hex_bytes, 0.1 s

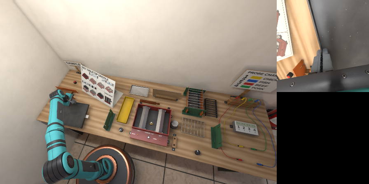R -691 1027 532, 5 97 23, -21 24 -95, 3. Base. Camera 1957, -6 86 52, 100 7 0

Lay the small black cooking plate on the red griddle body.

8018217408E07F7805FEF800800800
